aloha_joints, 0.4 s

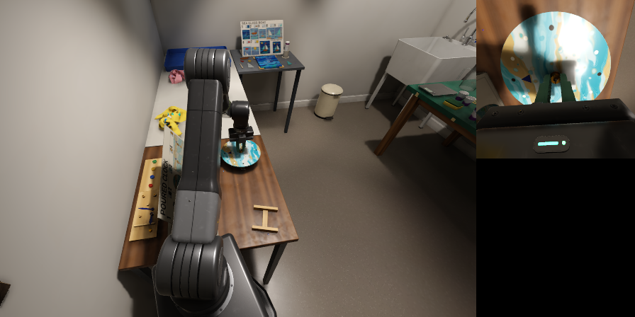R joints 28 61 68 0 51 167, 559 -344 73, 0 0 -100, -26 -97 0, 16. Torso joints 533. Base. Camera -95 -35 775, 62 -28 -73, -41 -91 0
[0.494, 1.072, 1.184, -0.003, 0.888, 2.913, 0.14, 0.533, 0.000, 0.000, 0.000]

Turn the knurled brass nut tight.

[0.496, 1.074, 1.181, -0.002, 0.890, 2.902, 0.28, 0.533, 0.000, 0.000, 0.000]
